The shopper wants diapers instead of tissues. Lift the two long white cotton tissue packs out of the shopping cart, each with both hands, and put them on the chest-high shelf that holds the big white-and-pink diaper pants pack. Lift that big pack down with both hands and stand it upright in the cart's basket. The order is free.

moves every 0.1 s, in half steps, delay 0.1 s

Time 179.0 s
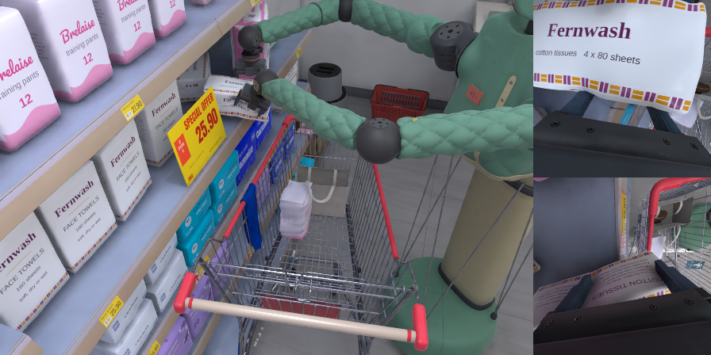C541 R477717632502600495599498485110e582663707 L473719603467579552589545489089e567663471

R498502492497496490500 L504498513502502491500
R498502492497498490500 L503496512502502491500
R500502492497498490500 L503498512501504489500
R500502492497498490500 L504498513501504489500
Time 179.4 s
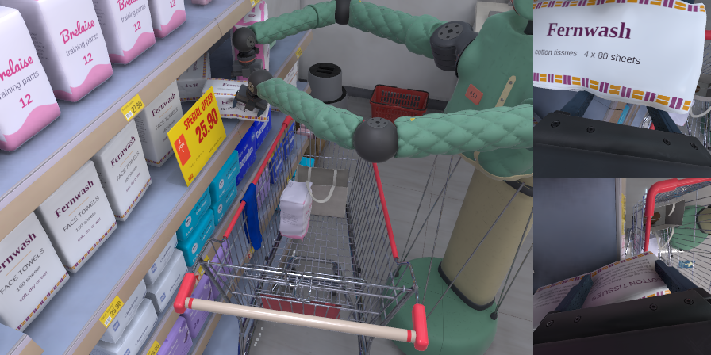C541 R476719632510599494598489486110e579665704 L471720603473582551592537488089e567665475

R498500492497498490500 L504498513502502491500
R498500492498496492500 L504498513502502491500
R500500492498496494500 L503496512500502494500
R502500491499498496500 L506496513501502496500
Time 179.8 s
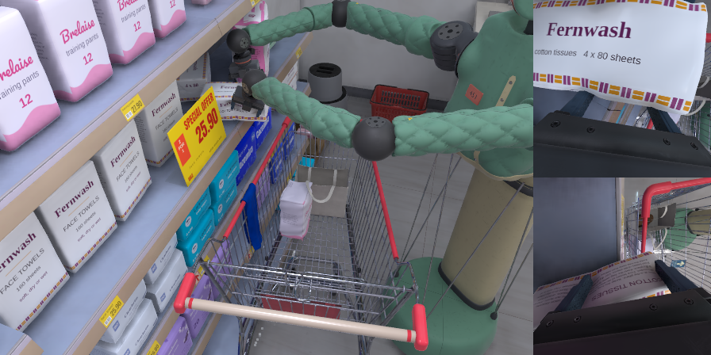C541 R475720633517598493597483486110e576666702 L470722603479584551594531488089e567666479

R502498491499498496500
hold
hold
L507494510502502499500
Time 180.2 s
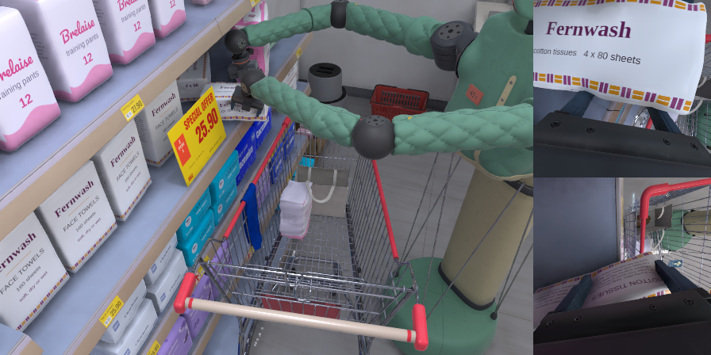C541 R475720633519598493597481486110e575667702 L470722604480584550595530488089e567666480

L507494510
hold
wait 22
R504498493 L507494509
R506498498 L507494502
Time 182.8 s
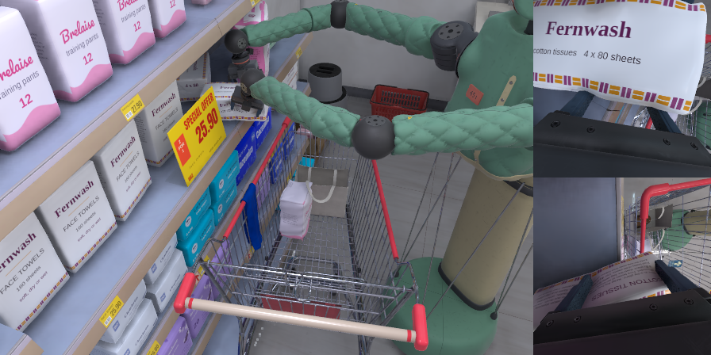C541 R475720633519598493597481486110e575667702 L470722604480584550595529488089e567666480

R506498507 L506496492
R509500516 L503496481
R515500523499498502500 L505498474503502503490
R533500520 L517498472504504507490
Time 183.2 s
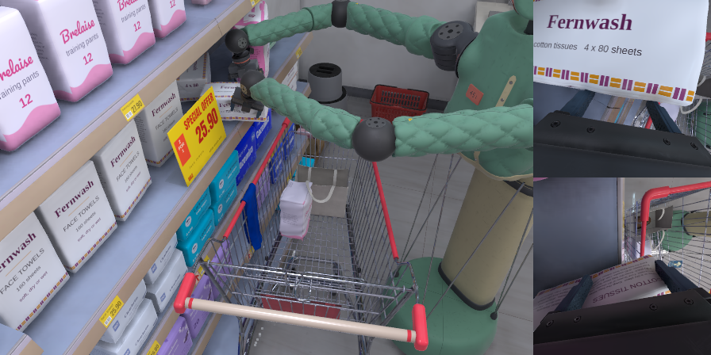C541 R476721636518598493597481487110e578665704 L470722601480584551595530488090e567667476

R553498512 L532500474505506511460
R574498498502500501500 L547500483506506515460
R589498490502502501500 L557502488507506519460
R594498486502504499500 L562502491508508521460
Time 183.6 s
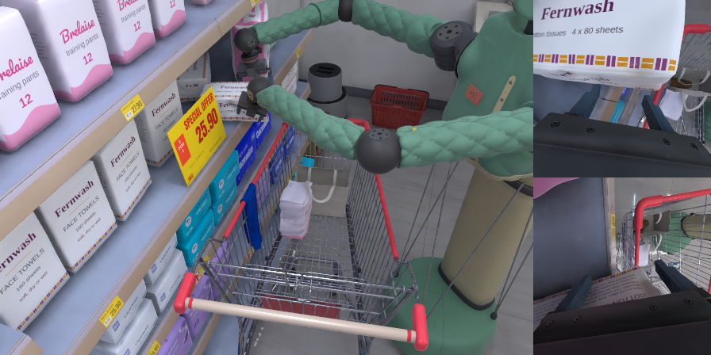C541 R488722638517598494598482487110e588660710 L477723596475579555591539485052e568668462

R594500486502504499500 L562502491508508521466
R591502483502502501500 L560502494507508519500
R588502482502502501500 L560504498508508521500
R575500477501502504500 L554502506508508521500
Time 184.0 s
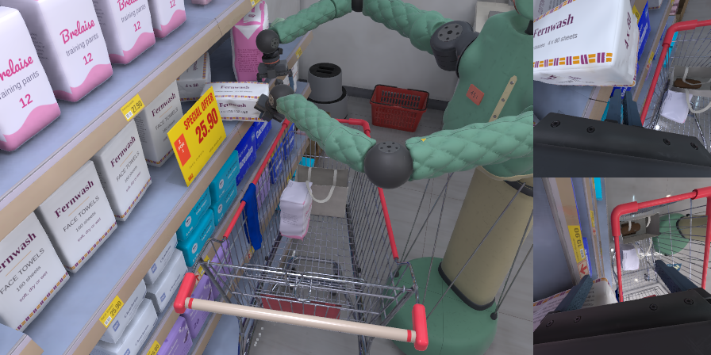C541 R508722634516599495597484484110e600652716 L490724595466571561583554483004e571668449

R554498469500502506500 L544500515508508521500
R528498457499500513500 L529498531508508523500
R504498453500498516500 L516498543508508521500
R487498462500498515500 L501496541504506515500
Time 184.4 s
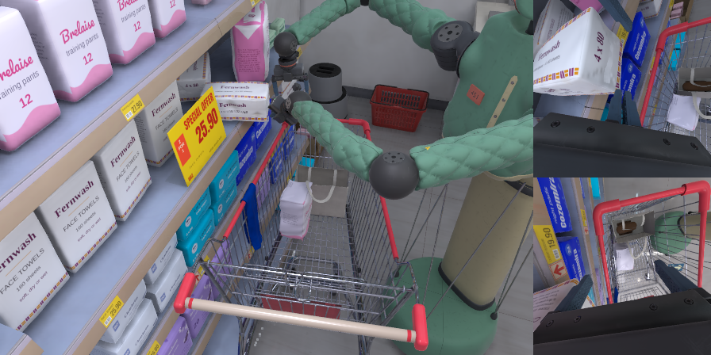C541 R517723627508600496598491484110e602651717 L498724600459561567572568482004e571673448

R474498474499498511500 L484496531504504513500
R460498490498498509500 L466496518503502512500
R447498502498498509500 L451496511501500510500
R436500509499498511500 L440494508501498512500
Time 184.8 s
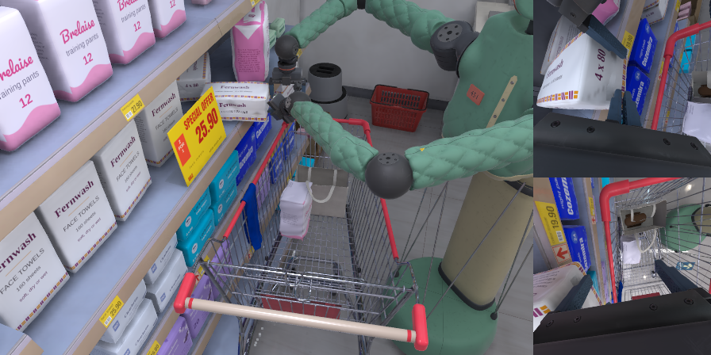C541 R509723623500600495599499485110e597654715 L492724606455556570565574482004e570676454

R431502513499498511500 L432496511502496516500
R431504513497498513500 L430498511501496518500
R430504511497500513500 L432498510501494518500
R436502508497502511500 L438496509501494518500
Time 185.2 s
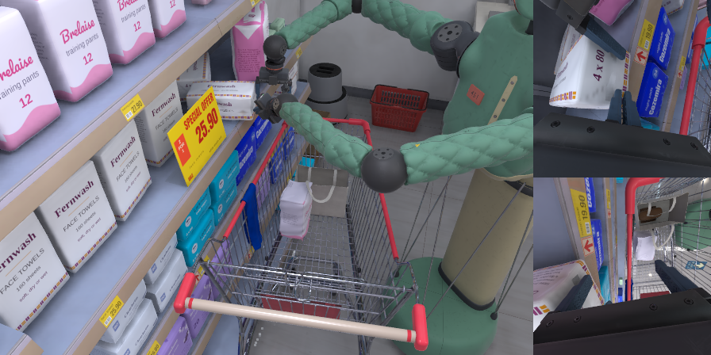C541 R494725626492599493599507486110e592657713 L477724609448550569556581484004e569679463

R437500503496506509500 L440496506500494516500
R439498498494510508500 L441494504500492516500
R441496496494514508500 L442496501500492516500
R445498495494514508500 L445498503500492515500
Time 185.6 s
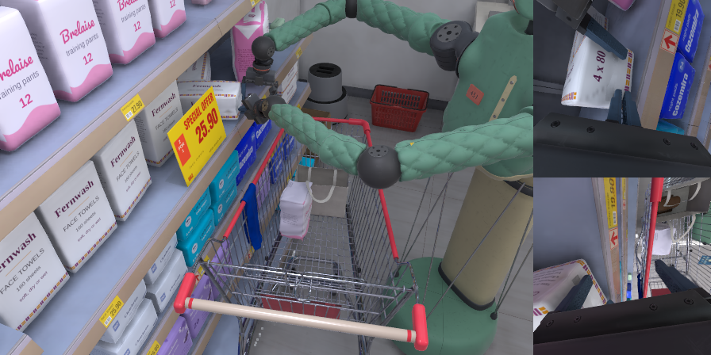C541 R479725626486598490597512480110e586662709 L463724610439543567546588486004e569684471

R451498495494512508500 L451496503502492514500
R465498495493510506500 L467496501501492512500
R490496494495508504500 L491496498501494510500
R525494491499506502500 L526496495500496506500
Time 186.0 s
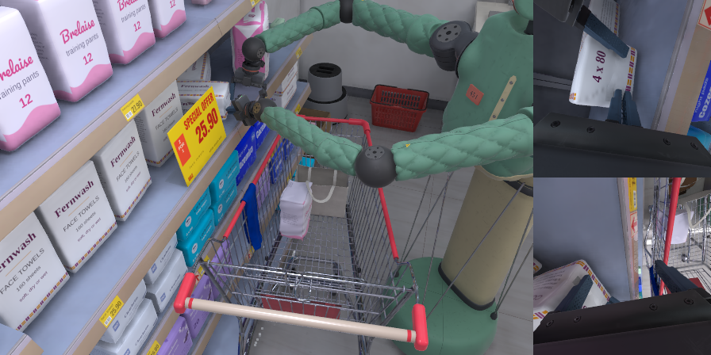C541 R470726626481597487595515472110e583664708 L452724611432536563539592489004e571691477

R547494491 L548496493
R546494493 L548496495501500502500
R534494495 L535498499
L516500500
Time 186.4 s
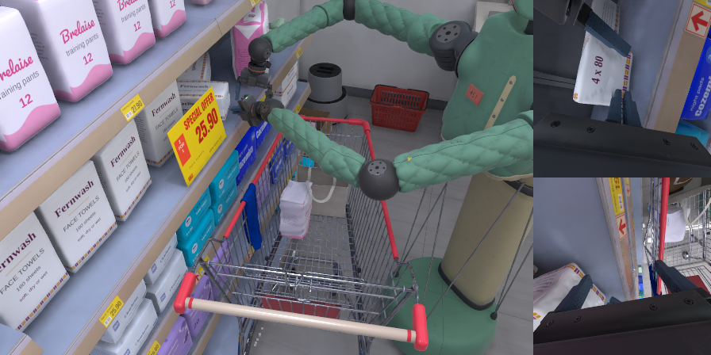C541 R478726624480597487594516470110e588661710 L461724610430535563537592489004e573699471

hold
hold
hold
L506494498 E497499
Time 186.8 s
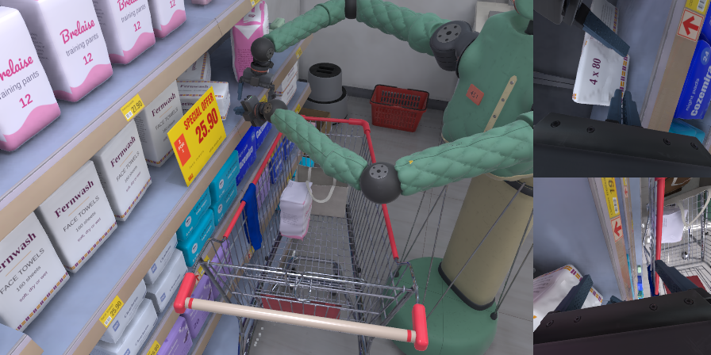C541 R478726624480597487594515470110e588661710 L461724610430535563537592489004e573699471

E480494
E451486
E417477
R504498499 E389469
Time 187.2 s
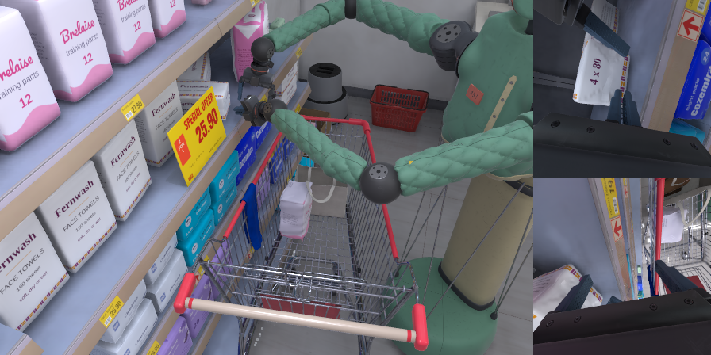C541 R478726624480597487594516470110e588661710 L461724610430535563537592489004e573699471

E375465
E378465
E397471
E430480
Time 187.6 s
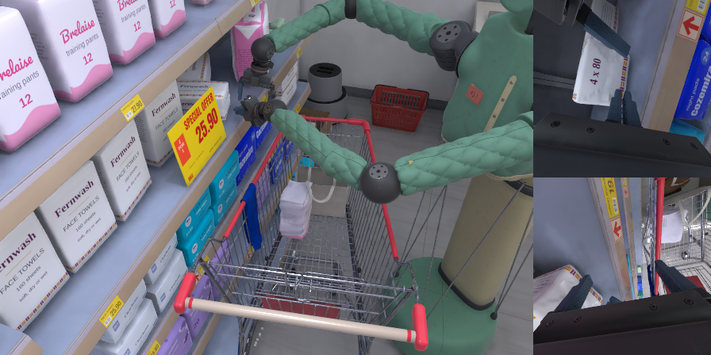C541 R478726624480597487594515470110e588661710 L461724610430535563537592489004e573699471

hold
hold
hold
hold
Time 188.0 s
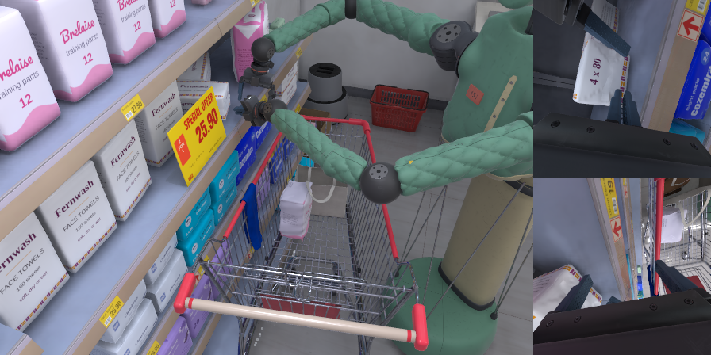C541 R478726624480597487594516470110e588661710 L461724610430535563537592489004e573699471

hold
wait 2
E510503
E535509
E568518
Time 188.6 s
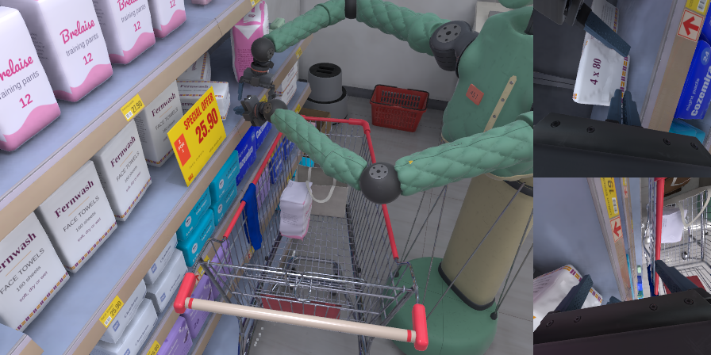C541 R478726624480597487594516470110e588661710 L461724610430535563537592489004e573699471

E599526
E618532
E620532
E604528
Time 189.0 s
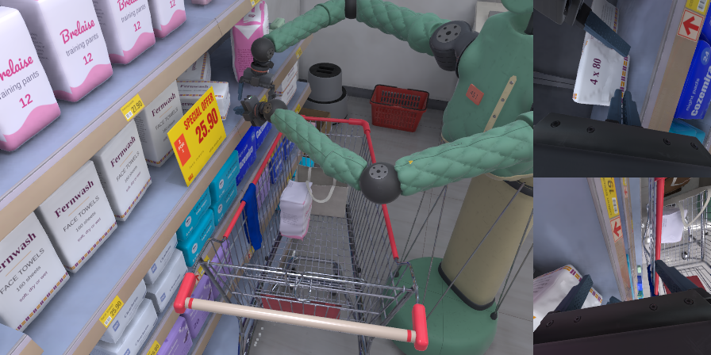C541 R478726624480597487594515470110e588661710 L461724610430535563537592489004e573699471

E572519
hold
hold
hold
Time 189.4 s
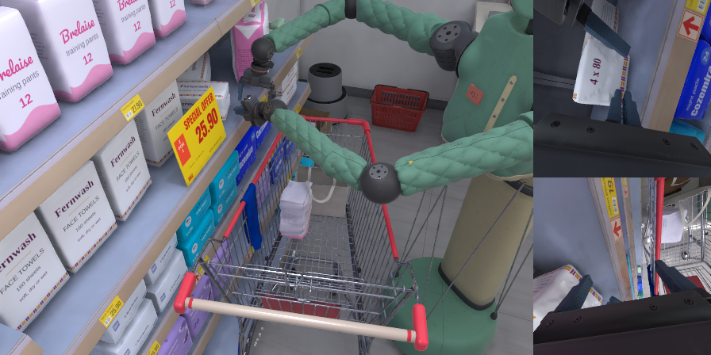C541 R478726624480597487594516470110e588660710 L461724610430535563537592489004e573699471

hold
hold
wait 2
R508494504501496504500 L508496499502500499500
R512492511505492507500 L511494500503500497504
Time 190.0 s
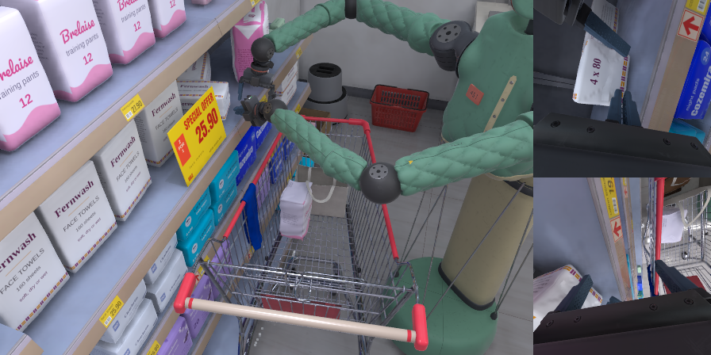C541 R479726624479597487594517471110e589660711 L461724610430535563537592490004e573699471

R523488522510486511500 L516492503507502495500
R530486530514480516500 L521488505510504492505
R533486533516478520500 L525488504511506490500
R534484535517476519500 L525486504511506490503
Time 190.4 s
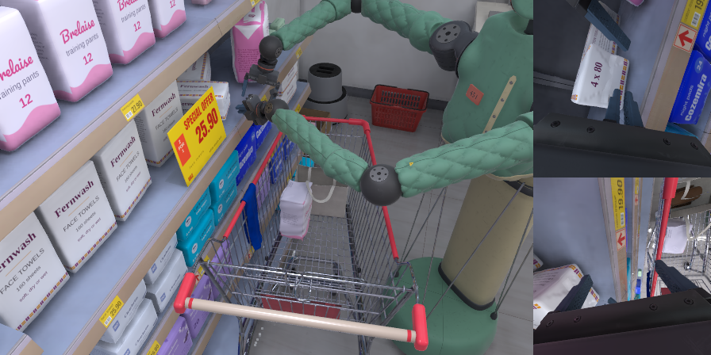C541 R484724631469595493595530486110e597653715 L465722611434534567542591495008e573699469

R532484535517476519500 L525488504512504492500
R532484535517476519500 L523490505512504492500
R534486535517476519500 L523490505511504490500
R534486535517476519500 L525488506511506490505
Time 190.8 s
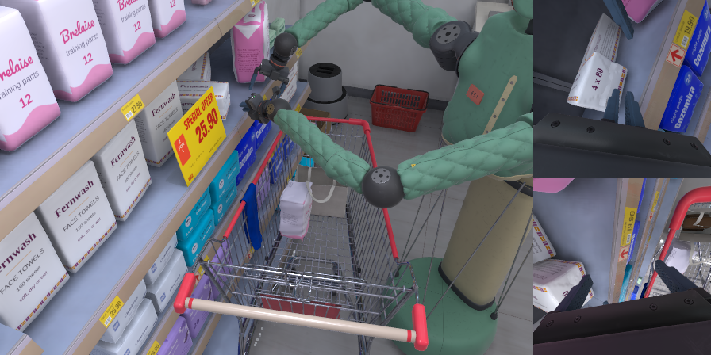C541 R490721638456590499590544508110e609644719 L469720612439533572548588501011e574699466

R534484535517476517500 L525488506512506492500
R532482535517476517500 L523486505512504492500
R530484536517476519500e545470507 L524488507511504490500
R529484534517476519500 L524488507511506488505
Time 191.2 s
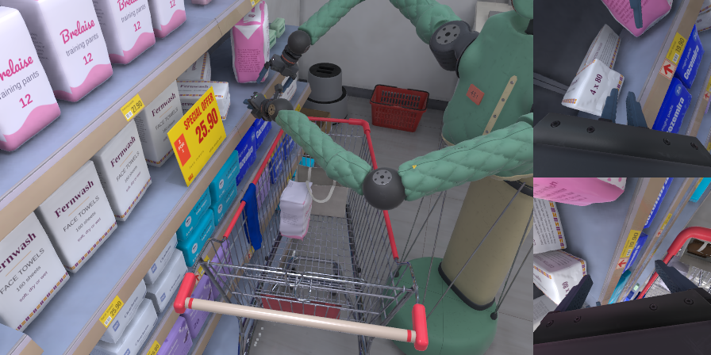C541 R497719646444583501579553530110e622634722 L473718613443530577555584507016e574698464

R526484537519476519500 L522488507509506488500
R526484537519476519500 L522486507509504488500e486458509
R523484536519478517500 L522488507509504488500
R524484538519476519500 L522486507507504489504
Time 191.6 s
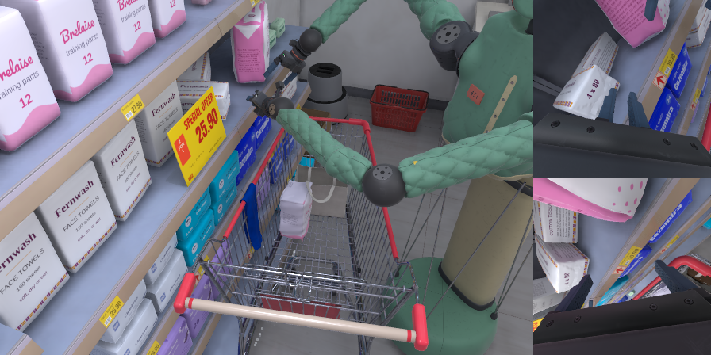C541 R502716655433574501564557551110e634626722 L477716615449530581562578511021e572693462

R525482536519476519500 L522488509507504489500
R525482536519476519500 L525488510509506488503
R525482536519478517500 L527486510509506488500
R525484536519478517500 L526488508509504488500
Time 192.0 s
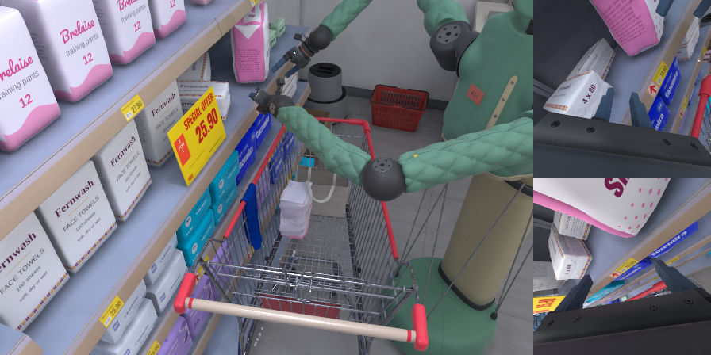C541 R506713663424564498545556570110e647620722 L480714617454529584569571513028e571686462

R523484536519476519500 L524486508507504489500e494474513
R522484537519476519500 L522488507507504489504e495482515
R518484540521478518500 L522486509507502489500e495490517
R516484539521478518500 L520484508505500490500
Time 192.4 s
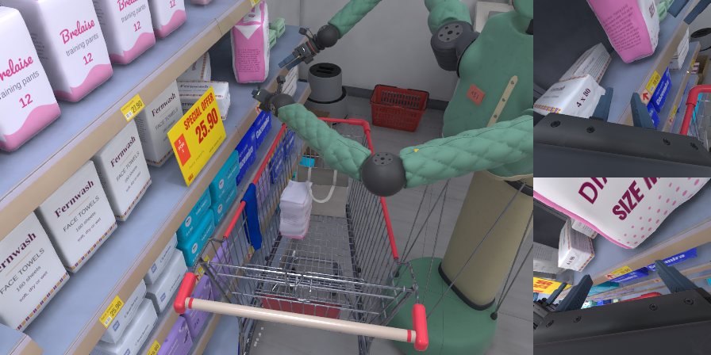C541 R510710671416554493524549584110e659621722 L484712619459528587575565515032e570683461

R514482540521478518500 L520484508504500488500
R514482540521480518500 L518486509506500487505
R514484540521480518500 L518486509507500489500
R515484541521478518500 L515488507505500490500
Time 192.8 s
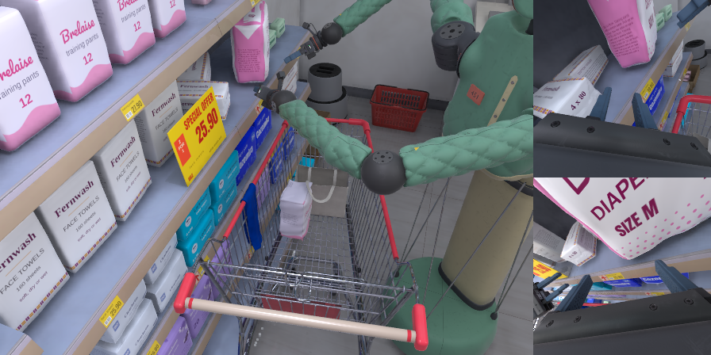C541 R513707680411544487504536593110e672628723 L486710621461528588581557517037e570682462

R513484542521478518500 L515486507505500490500
R512484540523478517500 L515486507505500490504
R514484540523480517500 L515486507505498490500
R515484537521480518500 L515484507504498488503
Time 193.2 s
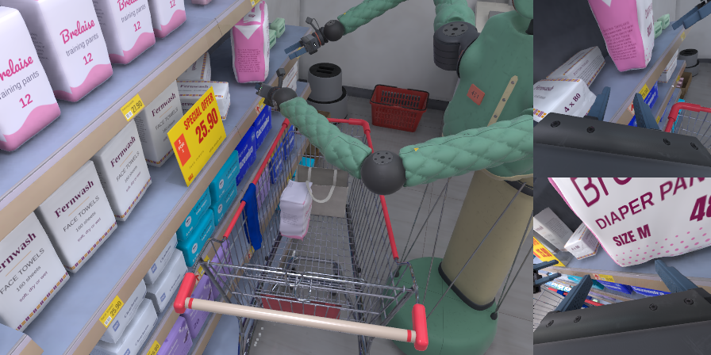C541 R515705690409535479484519597110e683640723 L488708623463528589585549519041e570682463

R513484542521480518500 L515486507504500488500e499508522
R511484543523480517500 L514486510505500490500
R508486542524480515500 L512486509505498490500
R507488544526480514500 L510488509504498488504
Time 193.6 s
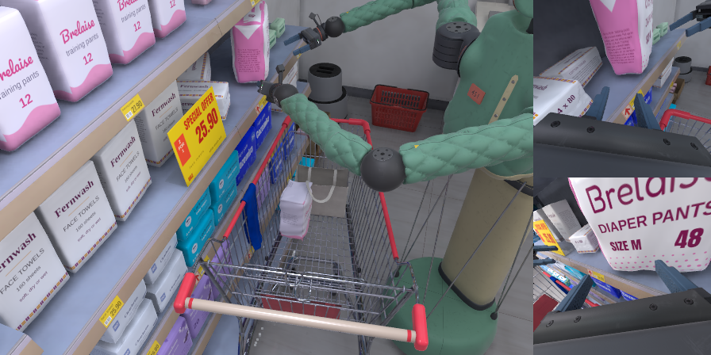C541 R517702699409528470468499595110e690653722 L490705625465528589589541521044e570681464

R505486545526480514500 L510486509502500489500
R507486544526482514500e492558501 L512488509502500489500
R507486544526482514500 L512488509502498489500
R508486546526482514500 L510486509502498489505
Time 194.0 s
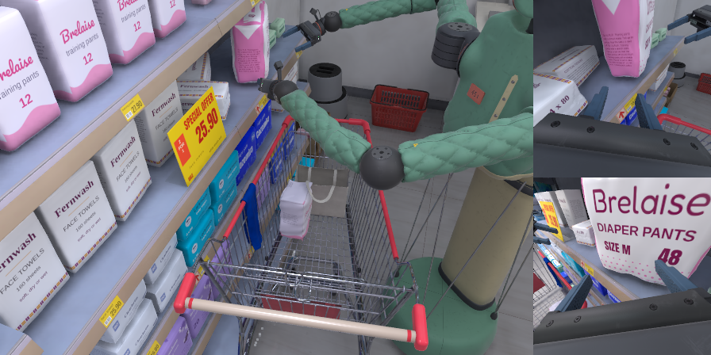C541 R518700709411525462456476586110e692664722 L491703627467530590592532523048e569680465

R509486543524482513500 L510486509503500490500
R508486546526480514500 L509488507504500488500
R505486545526480514500 L509486507504498488500
R505488545526480514500e463548504 L509486507502498489504
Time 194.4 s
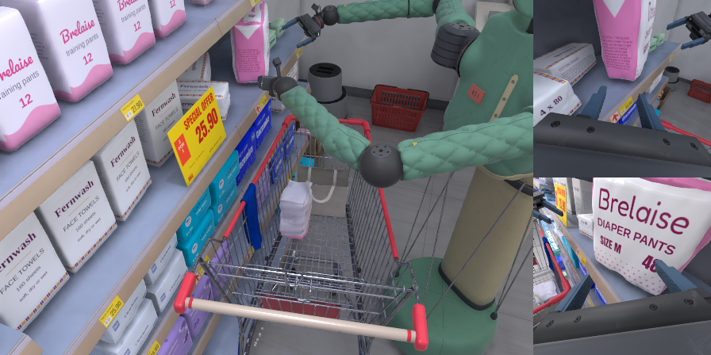C541 R519698720415525453447455572110e690671721 L492701629470530590594523524053e569680467

R500488542524482515500e460540506 L510486509503498490500
R494486542526482514500e452526508 L508486510505498490500
R487486543527480512500e438520511 L506486511506496487500
R482488545527480512500 L504488511506496487504
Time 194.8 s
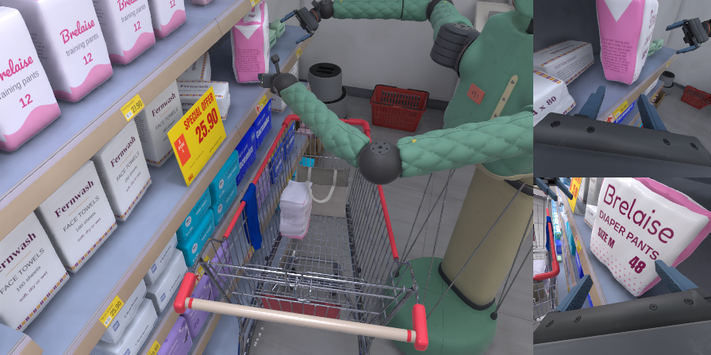C541 R517696729420527446443437553110e683678722 L493699632471530591595514527057e569679469

R479490543526482512500 L504486511505496490500
R481490543526482512500 L506486511505494490503
R481486543526482514500 L506484511505494490500
R481486543526482514500e424508508 L505484509505496490500
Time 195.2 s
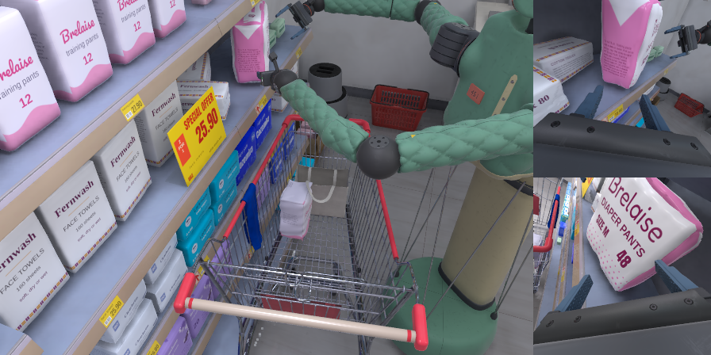C541 R512695740426530440444423531110e672679724 L493697635470529591595504530064e568676471

R481488543527482512500e422504506 L505486509507496489500
R480488541527482512500 L504486511507494489504
R482490540526482512500 L504486511505494490500
R484492540525484510500 L505486509505496490500
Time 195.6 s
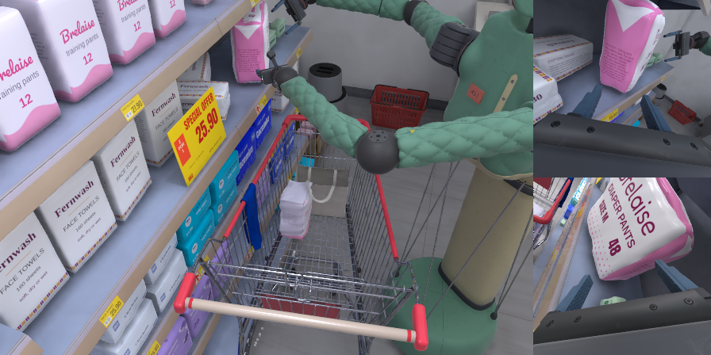C541 R507693749431536437449414506110e659678726 L493695637469528591594495534068e567673473

R488492527518488509500 L506488506504498492500
R493492517512492504500 L507490502502498495500
R501494508505496502500 L506492500
R502494499
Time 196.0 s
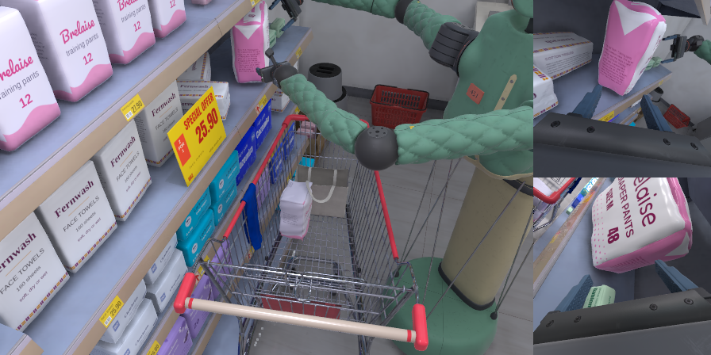C541 R505692754434540436452412494110e652676726 L493694639469527591593490535068e567672474

hold
hold
hold
hold
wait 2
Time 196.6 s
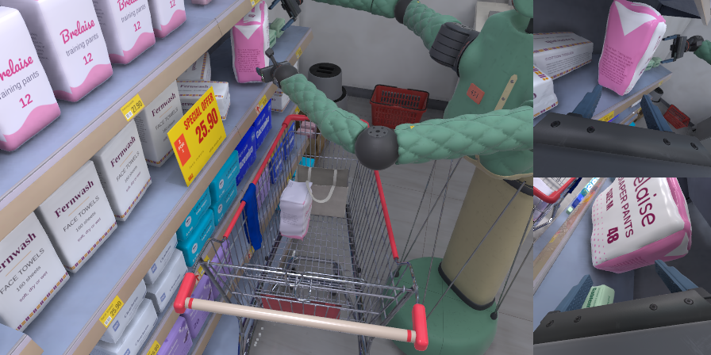C541 R505692754434539436452412495110e652676726 L493694639469527591593490535068e567672474

R505496496
hold
hold
hold
R490496497
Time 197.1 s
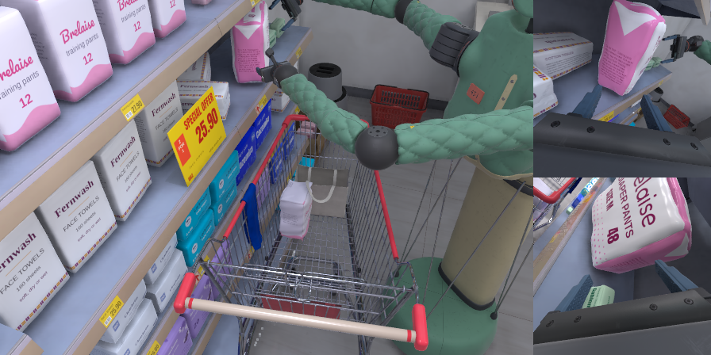C541 R505692754434539436452412495110e653676726 L493694639469527591593490535068e567672474

R476496493 L504496501
R456496488500498500500e427494498 L503496503
R440496485502496499500e409490496 L503496503503498501500
R433496483502496499500e402488492 L503496503
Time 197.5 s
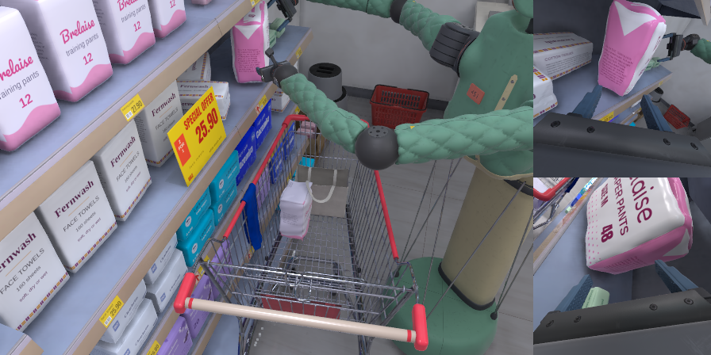C541 R495693752435540435452412494110e643675726 L492694639468527591593490535068e567672475

R433494483500496500500 L505494502
R433494485 L506494504503500501500
R435494485500498500500 L508494504
R437494484500496500500 L508494504
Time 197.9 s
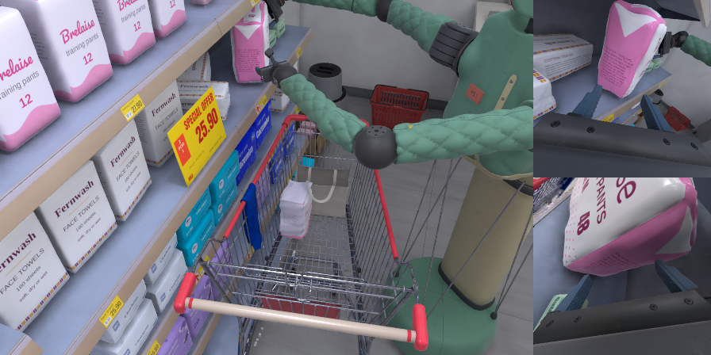C541 R480693750437540433452412492110e627671724 L492694640468525591593490535068e567673476

R441494483 L506494504
R459496480501498502500 L503496503503498501500
R481496475500498500500 L506494504
R493496468498496501500 L508494506
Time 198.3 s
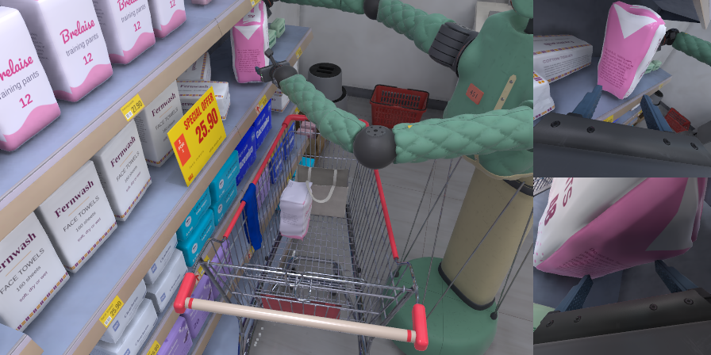C541 R469692746439540432453412491110e617667722 L492694642468524592593490535068e567672477

R497496461498492501500e459496487 L508494506501500502500
R495496455499488498500 L504494505
R489498451499484498497 L502494506503498501500
R485500450499482498500 L502496506
